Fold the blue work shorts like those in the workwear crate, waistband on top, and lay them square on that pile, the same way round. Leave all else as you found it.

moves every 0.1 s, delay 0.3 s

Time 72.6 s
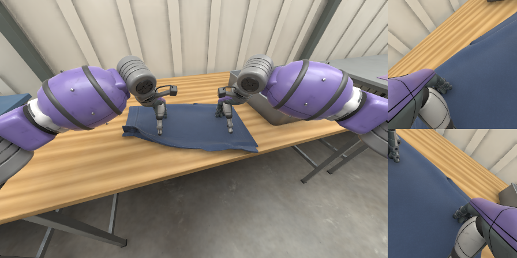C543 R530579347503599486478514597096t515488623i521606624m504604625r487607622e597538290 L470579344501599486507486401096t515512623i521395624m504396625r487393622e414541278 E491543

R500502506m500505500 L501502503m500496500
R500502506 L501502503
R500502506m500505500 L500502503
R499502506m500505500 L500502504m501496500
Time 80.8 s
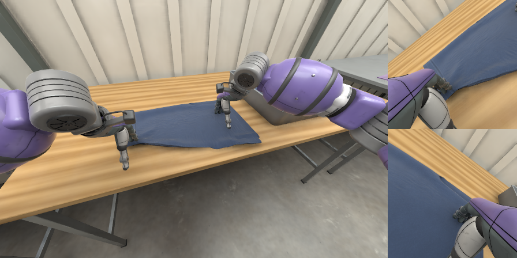C543 R529579352503599486478514597096t515488623i521606624m504606625r487607622e594538292 L453576308503599485520484403096t515512623i521395624m504394625r487393622e391540256 E491543

L500502500
hold
hold
hold
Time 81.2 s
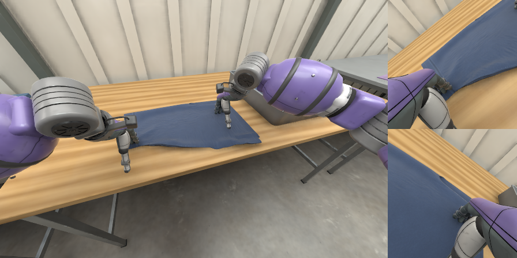C543 R529579352503599486478514597096t515488623i521606624m504606625r487607622e594538291 L453578308503599485520484403096t515512623i521395624m504393625r487393622e391541256 E491543

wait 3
L500501500
L500502500m500501501
L500503500
hold
L501502499
hold
Rm500499501 L500502500m501500500
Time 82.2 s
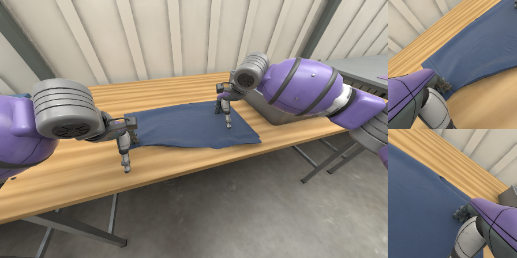C543 R529579352503599486478514597096t515488623i521606624m504606625r487607622e594538292 L453579308503599485520484403096t515512623i521395624m504394626r487393622e391541256 E491543

L500502500
Lm501501500
L500503500
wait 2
L501502499
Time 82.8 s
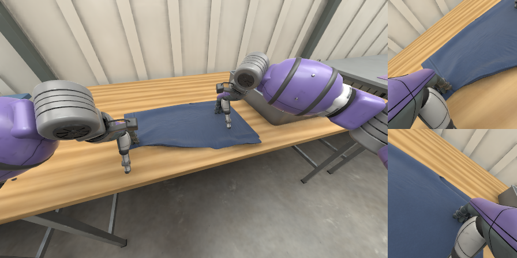C543 R529579352503599486478514597096t515488623i521606624m504606625r487607622e594538292 L453579308503599485520485403096t515512623i521395624m504393625r487393622e391542256 E491543

Rm501499500
hold
L500502500
R500501500i500496501r500498500 L500501500t500498500i500501500m500503500r500502500
R500496500t500501500i500498500m500497500 L500496500
R500491500t500503501i500496501m500496500r500497500 L500491500t500496501i500503500m500504500r500503500
R500485500t500505501i500494501r500494500 L500485500m500504500r500504500
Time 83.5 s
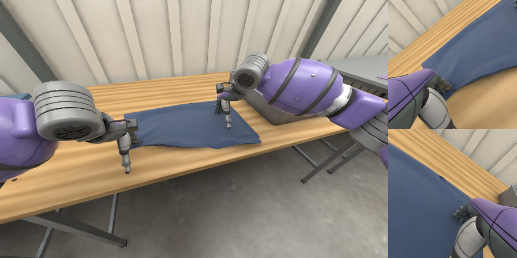C543 R529579352503599486479514597096t515488623i521606624m504606625r487607622e594538292 L453579308503599486520485403096t515512623i521395624m504394625r487393622e391542256 E491543

R500482500t500506501i500495501m499497500r500497500 L500482499t500495501i500499499m500504500r500502500
R499479500t500503501i500499500m499499500r500494500 L501480500t500496501i500499499m500504500r500504500
R499479500t500508502i500497501m500497501r500494500 L500479500t500494500m500506500r500504500
R500479500t500502500i500498500m500497500r500498500 L500480500t500496500r500504500
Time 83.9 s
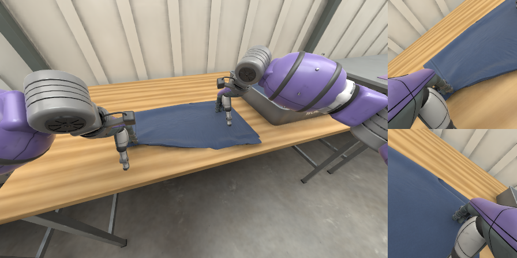C543 R529575352503599486479515597094t515492624i521599625m505603625r487601622e594537292 L453575308503599485520484403093t515508624i521402627m504398625r487397622e391540256 E491543

R501481500t500502499i500496500m500495500r500497500 L500481500t500495500i500499498m500505500r500504500
R500483500t500499499m500496500 L500484500t500498501i500496499m500501501r500505500
R500488500t500502499i500498499m500495500r500497500 L500488500t500489501i500499500m500503500
R500493500t500505501i500498500m500498500 L500494500t500499500i500498499m500501500r500502500
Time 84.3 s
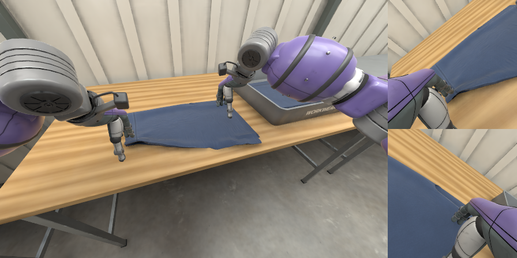C543 R529566352503599486478515597085t515498625i521596626m504599625r488597622e593533293 L454566307503599485520484403082t515502624i521405627m504404625r487402622e392537258 E491543

Rt500514501i500493501m500496500 Li500502499
Rt500503500i500498500m500499500 Li500503499
Rt500507500i500495500m500497500 L500500500t500497500i500497499m500501500
Rt500493499i500504499m500501500 Lt501486500i500500501m500504500
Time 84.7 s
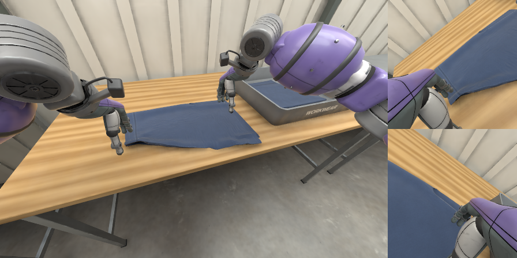C543 R529562352503599486478515597078t515501625i521593625m504595625r488594622e593531293 L454562308503599485520484403076t515496625i521403627m504407625r488406622e392534259 E491543

Rm500501500 Lt500501500i500503499m499500500
Ri500504500m500501500 Li500502499m500499500 B503498501
B508493505
Lt500502500 B516486510
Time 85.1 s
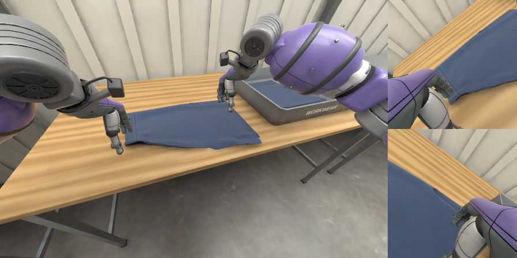C543 R529562352503599486478515597072t515505625i521591625m504593625r488594622e593531293 L454562307503599485520484403070t515491625i521402627m504409625r488406622e392534259 E491543

Lt500501500i500502500 B525479515
B532473518
B537469521
B541466523
